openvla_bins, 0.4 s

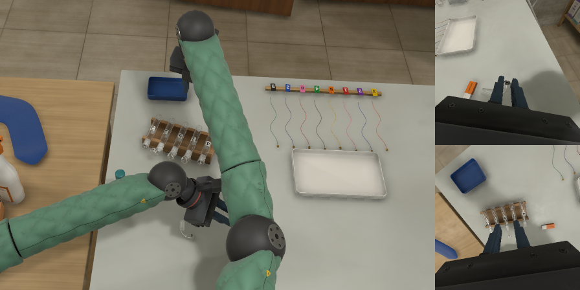R -63 -142 1425, -6 57 82, 95 27 -12, 27. L 34 177 1346, 70 46 55, -28 88 -39, 16. Camera 1254, 7 -61 -79

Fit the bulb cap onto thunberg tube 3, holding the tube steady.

87 148 161 128 128 126 62 65 131 100 163 172 137 1
